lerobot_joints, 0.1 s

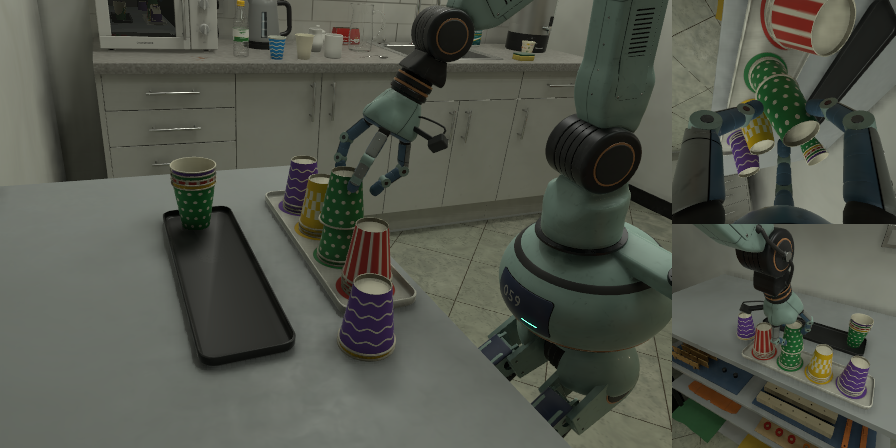R joints 8 -11 129 3 27 -3, 397 -51 992, 43 -5 -90, 90 -10 43, 56, tips 0 -35 146, 32 18 147, -32 18 147. Torso joints 181. Base. Camera 756 667 1306, -37 -82 -44, -92 38 7
{"j1.pos": 7.6, "j2.pos": -11.4, "j3.pos": 128.5, "j4.pos": 3.1, "j5.pos": 26.6, "j6.pos": -3.4, "grip.pos": 40, "thumb_x.pos": 0.0, "thumb_y.pos": -34.9, "thumb_z.pos": 146.1, "index_x.pos": 31.7, "index_y.pos": 18.2, "index_z.pos": 146.9, "middle_x.pos": -31.9, "middle_y.pos": 18.3, "middle_z.pos": 146.9, "t1.pos": 180.6, "forward.pos": 0.0, "left.pos": 0.0, "turn_left.pos": 0.0}

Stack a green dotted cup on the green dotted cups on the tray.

{"j1.pos": 7.4, "j2.pos": -8.6, "j3.pos": 132.0, "j4.pos": 4.1, "j5.pos": 19.7, "j6.pos": -4.2, "grip.pos": 37, "thumb_x.pos": 0.0, "thumb_y.pos": -35.0, "thumb_z.pos": 146.1, "index_x.pos": 29.6, "index_y.pos": 17.6, "index_z.pos": 146.5, "middle_x.pos": -29.5, "middle_y.pos": 17.8, "middle_z.pos": 146.7, "t1.pos": 180.6, "forward.pos": -0.1, "left.pos": -0.1, "turn_left.pos": 0.0}
